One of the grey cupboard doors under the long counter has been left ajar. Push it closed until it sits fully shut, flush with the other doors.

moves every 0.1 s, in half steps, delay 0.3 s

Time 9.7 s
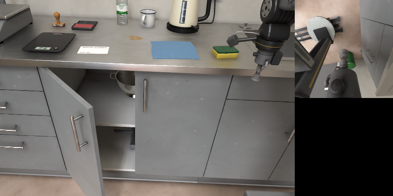C536 R582581391500600500502500600040e582487315

hold
R500504500
R500514500e500514500
R500526500e501528498
R500536500e500538500
R500546500e498540504
R500548500e498542504
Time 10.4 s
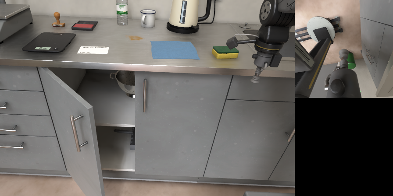C536 R582583391500600500502500600040e582488315

R500546500e499542502
R500542500e500542500
R500540500e500542500
R500540500e501540498
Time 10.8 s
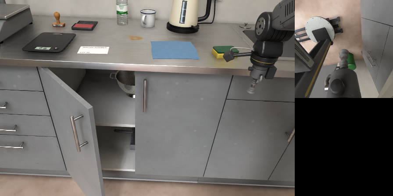C536 R582593391500600500502500600040e581497316

R500540500e500540500
R500540500e500540500
R500540500e500540500
R500540500e500540500
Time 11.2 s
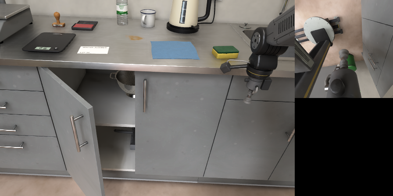C536 R582602391500600500502500600040e581506316

R500540500e500540500
R500540500e500540500
R500536500e501540498
R500526500e503538493
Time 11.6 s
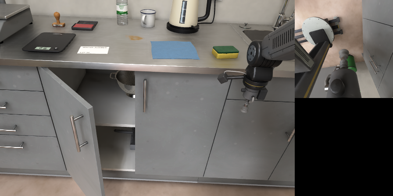C536 R582611391500600500502500600040e581515316

R500512500
hold
hold
hold
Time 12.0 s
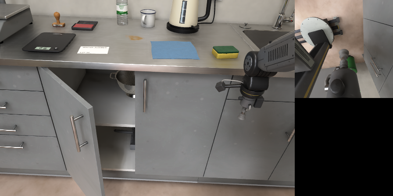C536 R582618391500600500502500600040e582524315

hold
R492502499502500501500
R480506496504500500500
R465510491509500500500
R448514488512498498500
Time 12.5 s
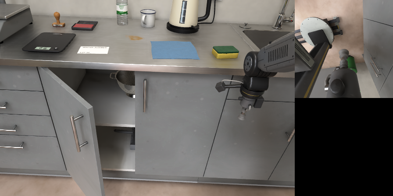C536 R582618391500600500502500600040e582524315

R429520482516498498500
R412524477520498498500
R404526476524498500500
R399526476524498500500
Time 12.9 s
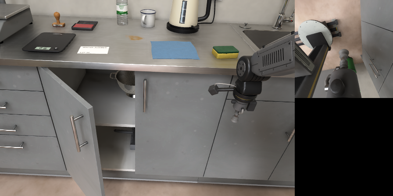C536 R575620389501600506501494600040e581523313

R400528474524498500500
R398530473524498500500
R399528476524498500500
R399530476524498500500
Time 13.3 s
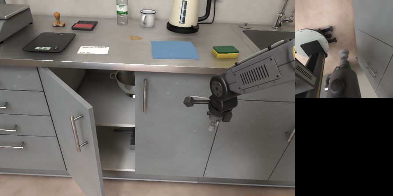C536 R554626384502597523500477597040e578523309

R399530476524498500500
R399530476524500500500
R399530476524500500500
R400530479524498500500
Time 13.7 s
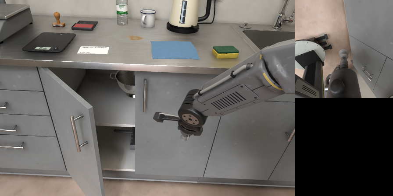C536 R532632378502591540497460591040e568525309

R400532480524498500500
R400532480527498499500
R399534482527498499500
R398534484524498500500
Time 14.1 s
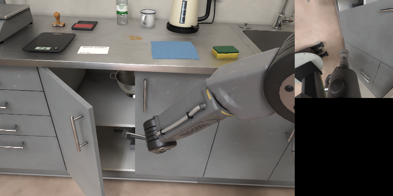C536 R509639373502583556496444583040e549531305

R399536487524498500500
R401538487524498500500
R399540491524498500500
R400542494524496500500e441592490
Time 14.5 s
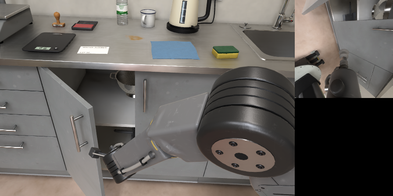C536 R487646369502571571494430571040e529544298

R402544499524496500500
R405546509524498500500
R411552520524498500500
R422554534524496500500
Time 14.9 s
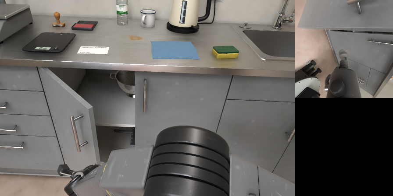C536 R465655366501557582492418557040e515563293

R444552550522496499500
R466548559520498498500
R493542567518498499500
R513534571515496500500
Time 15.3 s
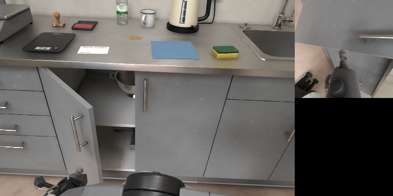C536 R445666370500541591491409541040e505590295

R526520561511494500500
R534510547508494501500
R536502537
R536500533502496501500
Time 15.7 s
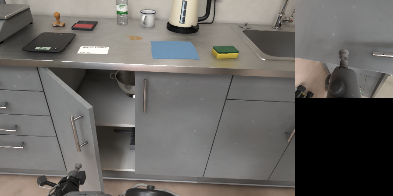C536 R442676383499528596490404528040e505610304

R537500536502494501500
R540500539504494502500
R542500544504494502500
R541500551504494502500
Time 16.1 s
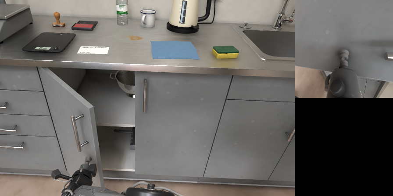C536 R449677392495524597490403524040e505609304

R543500556502494501500
R543500558502492501500e503510514
R539498561504492502500
R536500562503492503500
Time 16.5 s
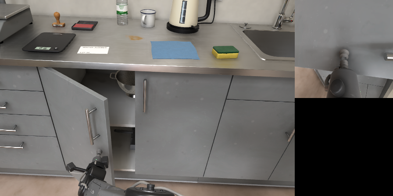C536 R458677402490522597490403521040e505609304

R534500563503492503500
R531500564504492502500
R528500567504492502500
R525500568504492502500
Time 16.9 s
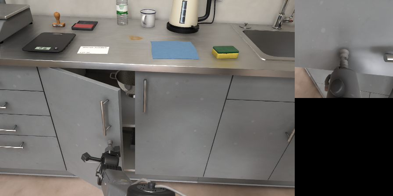C536 R467677416484520597490402518040e506612307

R521500568502492501500
R517500566501492503500
R514500563503492503500
R512500558504494502500
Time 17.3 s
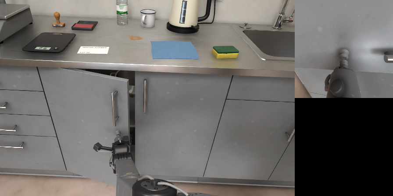C536 R473677430478517596490402515040e509620315

R509500550502494501500
R504500541
R504500532502496501500
R502500525
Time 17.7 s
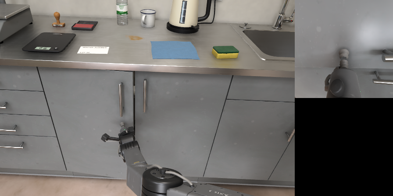C536 R476677444473515595491401513040e514624327

R501500518502498501500
R502500512
R500500504500498500500
hold
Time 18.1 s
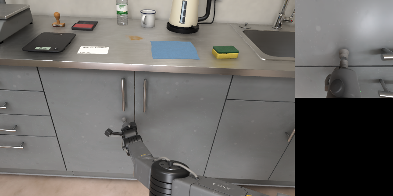C536 R477677452470514595491401512040e519627334

hold
R502498475
R507498449
R508496427
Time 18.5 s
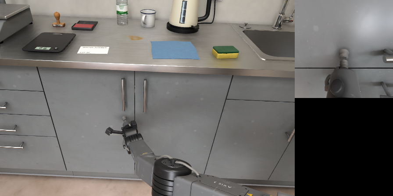C536 R477677453469513594491401511040e520627336

R511498415
R511498409
R512498412
R509496423
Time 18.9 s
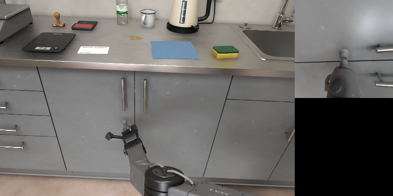C536 R479677444469514594491401511040e514625325

R508498440e486488442
R505500467
R500500489
hold
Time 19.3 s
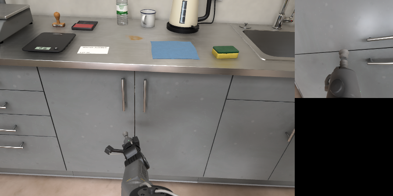C536 R481676425469514594491401511040e507619308

R500500500
hold
hold
hold
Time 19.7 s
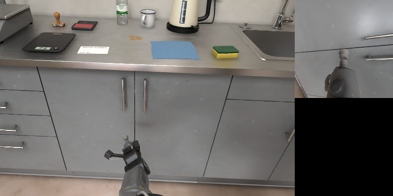C536 R482676421469513594491401511040e506618304

hold
hold
hold
hold
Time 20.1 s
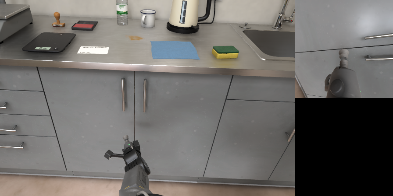C536 R482676421469513594491401511040e506618304

hold
hold
hold
hold
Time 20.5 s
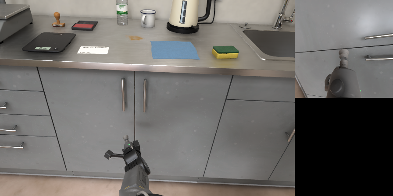C536 R482676421469513594491401511040e506618304

done
